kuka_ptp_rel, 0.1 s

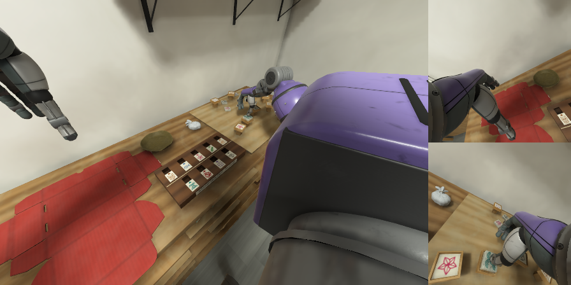R joints 25 52 47 91 50 -78 -5, 411 -634 884, 9 -3 -100, 91 -41 9, 42, tips 15 18 124, 24 75 125, 6 76 125, -10 41 66. L joints 129 8 -63 102 63 -115 81, 480 -64 1109, 0 0 -100, -100 0 0, 96, tips 15 12 123, 21 -106 124, 4 -106 125, -13 -107 122. Torso joints 355. Base. Head -52 43. Camera 158 -66 1239, 44 -58 -68, -79 -61 0

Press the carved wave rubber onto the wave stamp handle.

R: PTP_REL {A1 0.05, A2 -0.42, A3 -0.53, A4 -0.74, A5 -0.20, A6 0.96, A7 -0.45}
R: GRIP(42.8)
L: PTP_REL {A1 0.02, A2 -0.17, A3 -0.11, A4 -0.31, A5 -0.09, A6 0.10, A7 -0.11}
